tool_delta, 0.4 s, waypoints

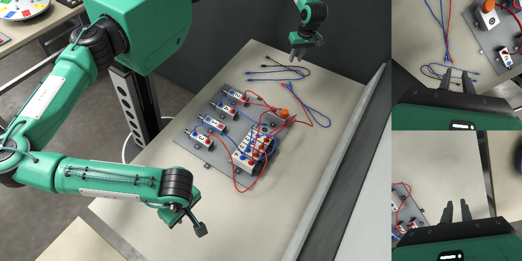R -43 742 219, 2 100 0, -69 1 -72, 20. L 430 744 896, -1 100 1, -99 -1 -11, 26. Base. Camera 956, 0 82 57, 100 1 0

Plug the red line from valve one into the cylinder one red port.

R500500500 L463459598500500508495 B500500500
